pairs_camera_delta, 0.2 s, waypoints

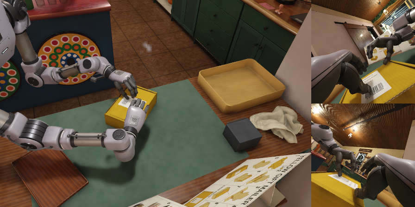R -91 29 1037, 7 -20 98, 25 -95 -21, 50, tips 15 14 124, 23 79 125, 5 79 126, -14 79 121, -35 80 110. L -117 -36 1107, 47 84 27, -69 16 70, 37, tips 12 -14 126, 22 -65 125, 5 -65 125, -11 -40 66, -27 -38 59. Base. Camera 888, 5 -69 -72

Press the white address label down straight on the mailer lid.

R: position x=-1 y=+8 z=+9 rotation rx=+0.0 ry=-0.1 rz=+0.0 thumb thumb_x=+0 thumb_y=+0 thumb_z=+0 index index_x=+0 index_y=+0 index_z=+0 middle middle_x=+0 middle_y=+0 middle_z=+0 ring ring_x=+0 ring_y=+0 ring_z=+0 little little_x=+0 little_y=+0 little_z=+0 | L: position x=+21 y=+23 z=-8 rotation rx=+0.1 ry=+0.0 rz=+0.0 grip=-5 thumb thumb_x=+1 thumb_y=-6 thumb_z=+0 index index_x=+0 index_y=-1 index_z=+1 middle middle_x=+0 middle_y=+0 middle_z=-1 ring ring_x=+0 ring_y=+0 ring_z=+0 little little_x=+0 little_y=+0 little_z=+0 | base forward=+0 left=+0 turn_left=+0.0
